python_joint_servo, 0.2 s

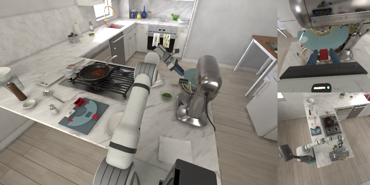R joints 88 59 44 126 -85 102, -93 -729 261, -81 1 -59, 1 100 0, 41. Torso joints 608. Base. Head -70 42. Camera -48 71 731, 25 -70 -67, -94 -34 0
arm.servo_j([1.533, 1.029, 0.763, 2.194, -1.481, 1.783])
arm.gripper.move(0.041)
torso.move(0.608)
base.move(0.000, 0.000, 0.000)
head.move(-1.223, 0.734)

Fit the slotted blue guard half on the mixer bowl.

head.move(-1.220, 0.734)
